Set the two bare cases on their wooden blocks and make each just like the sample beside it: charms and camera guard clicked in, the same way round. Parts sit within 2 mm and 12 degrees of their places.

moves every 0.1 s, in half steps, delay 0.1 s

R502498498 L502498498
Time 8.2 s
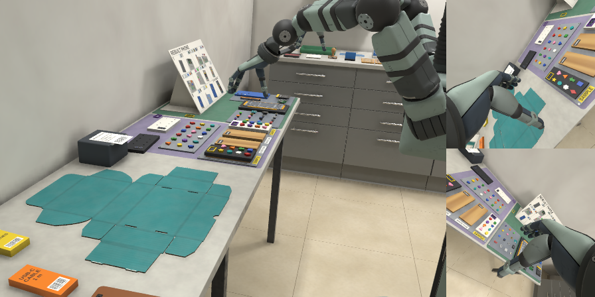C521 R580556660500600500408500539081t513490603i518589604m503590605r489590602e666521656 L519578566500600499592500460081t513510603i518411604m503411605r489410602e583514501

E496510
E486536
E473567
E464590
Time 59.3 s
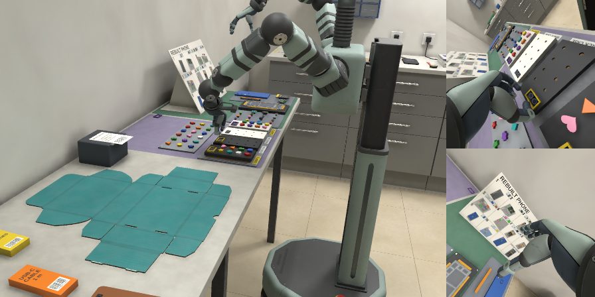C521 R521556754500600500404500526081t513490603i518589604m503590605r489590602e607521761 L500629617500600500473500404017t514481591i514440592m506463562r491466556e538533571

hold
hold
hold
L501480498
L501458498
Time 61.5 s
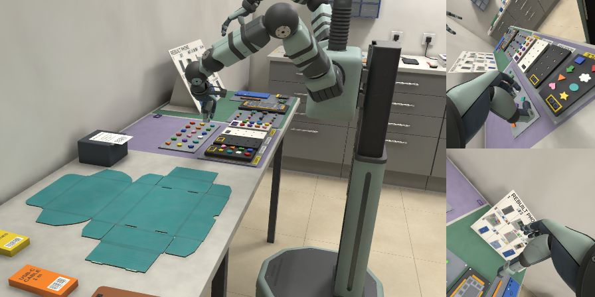C521 R509556727500600501403500526081t513490603i518589604m503590605r489590602e595521732 L488611590500600500474500404017t514481591i514440592m506463562r491466556e534525540

B507549500
B506542500
B504532500
B502519500
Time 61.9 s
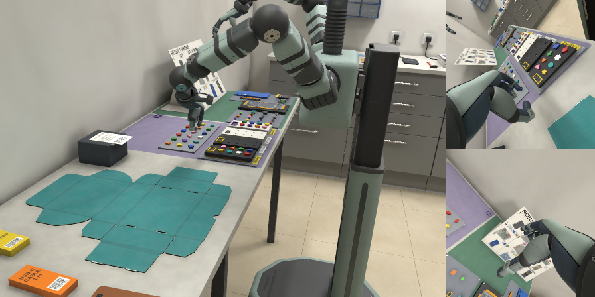C521 R501556707500600501403500526081t513490603i518589604m503590605r489590602e587521715 L480611571500600500473500404017t514481591i514440592m506463562r491466556e526525523

hold
hold
hold
hold
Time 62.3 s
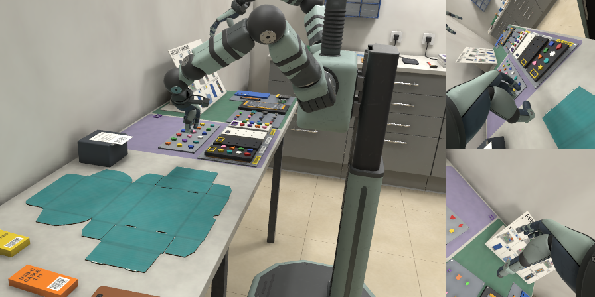C521 R501556705500600500404500526081t513490603i518589604m503590605r489590602e587521714 L479611569500600500473500404017t514481591i514440592m506463562r491466556e526525522

hold
hold
hold
hold
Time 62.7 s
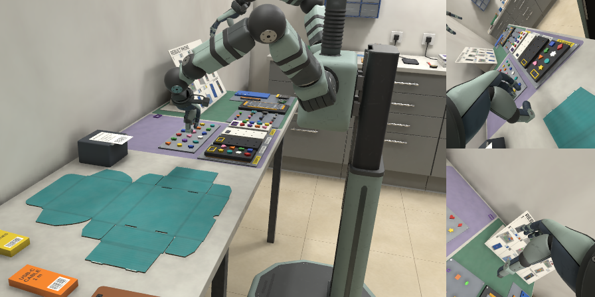C521 R500556705500600501403500526081t513490603i518589604m503590605r489590602e587521713 L479611569500600500473500404017t514481591i514440592m506463562r491466556e526525521

hold
hold
hold
Ri499500500m500492500r500497501
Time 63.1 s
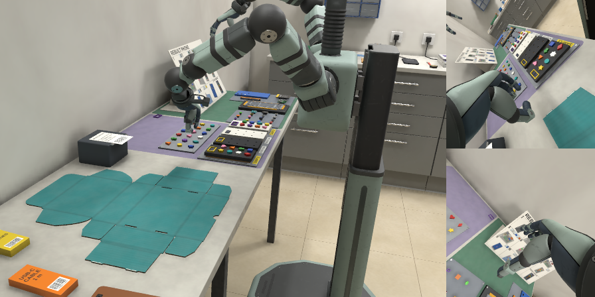C521 R501556706500600500404500526081t513490603i518589604m503590605r489590602e587521713 L479611569500600500473500404017t514481591i514440592m506463562r491466556e526525521

Ri497500500m500471494r500480499
Ri496500500m501453476r501451484
Ri496500500m502458464r502449462
Rm502477467r502467457
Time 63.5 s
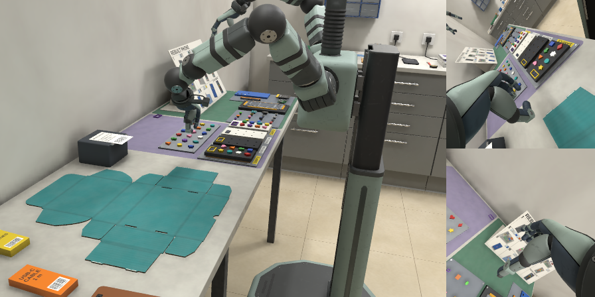C521 R501556705500600500404500526068t513490603i514589604m503550592r490554596e587521713 L479611569500600500473500404017t514481591i514440592m506463562r491466556e526525521

hold
Rm500498493r500500487
Rm500499495r500501495
R498504499t500502501i500497501
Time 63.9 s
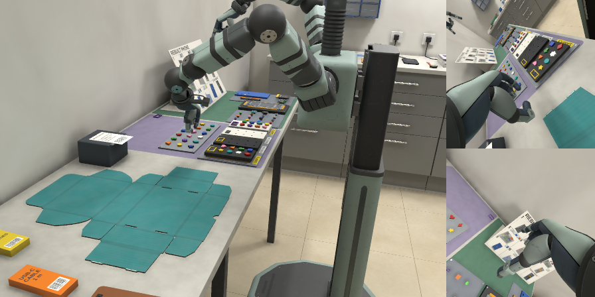C521 R501556705500600500404500526060t513489603i513588604m505537565r491534557e587521713 L479611569500600500473500404017t514481591i514440592m506463562r491466556e526525521

R485518498t500505501i500494501
R468534496500502500500t500508500i500491497
R449552495500504500500t500510496i500490492
R438562494500504500500t500510494i500492489
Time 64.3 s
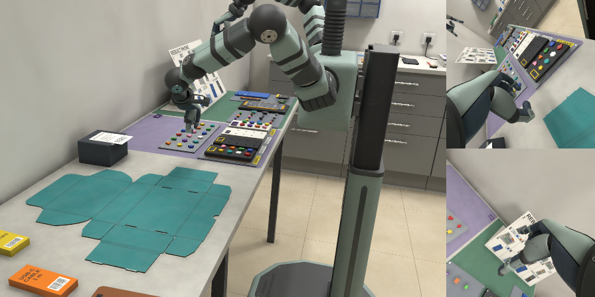C521 R495562705500600500404500527050t513494604i513578605m505536562r491534556e581522713 L479611569500600500473500404017t514481591i514440592m506463562r491466556e526525522

R434568493500504500500i500494488
R434570493501504502500i500493493
R434570493501504502500i501491496
R434568495t499495491i501496499
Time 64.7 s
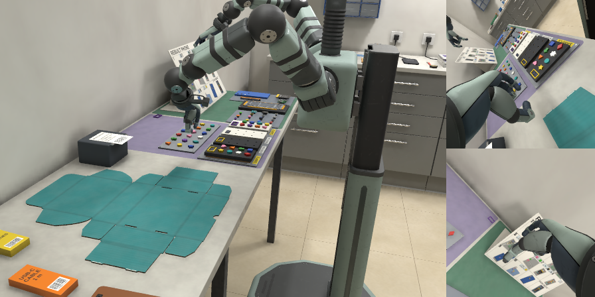C521 R480577703501600500405500530031t513509607i513568592m505536562r491534556e567526711 L479611569500600500473500404017t514481591i514440592m506463562r491466556e526525522

R432570494500504500500t499499488i500497500
R432570494t499505491i500497500
R434570493501504502500t500509494
R434568495501504502500t501509497i500499499
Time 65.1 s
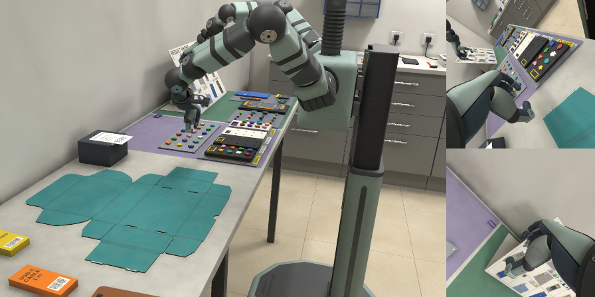C521 R466591702501600500405501532030t513507594i513564592m505536562r491534556e555531707 L479611569500600500473500404017t514481591i514440592m506463562r491466556e526525521

R434568495501504502500t500507499i501491497m500500499r500500499
R434570495501504502500t500501499i500499500m500501500
R434570495501504502500t500501500m500500501
R436570495500504500500t500499500i499505502m500500501
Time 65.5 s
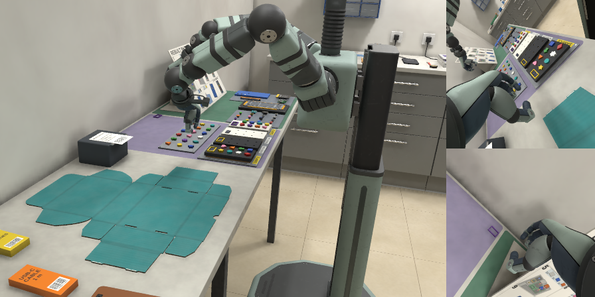C521 R448608701501600500406500535020t513516591i514558591m505537562r491534555e537545696 L479611569500600500473500404017t514481591i514440592m506463562r491466556e526525521

R443566497t501502500i500502501r500500501
R453562496501502502500i500501500
R468556498
R483550498501502502500
